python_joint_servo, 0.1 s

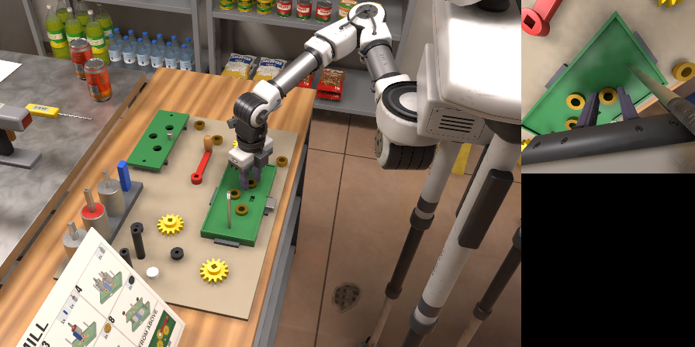R joints 77 104 -101 134 -88 73 86, 575 -72 44, 0 0 -100, -51 -86 1, 33. Torso joints 676. Base. Camera 372 836 938, 14 -72 -68, -98 -22 3
arm.servo_j([1.345, 1.808, -1.769, 2.343, -1.534, 1.271, 1.501])
arm.gripper.move(0.033)
torso.move(0.676)
base.move(0.000, 0.000, 0.000)

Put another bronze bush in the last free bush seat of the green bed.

arm.servo_j([1.349, 1.805, -1.770, 2.344, -1.536, 1.267, 1.499])
arm.gripper.move(0.042)
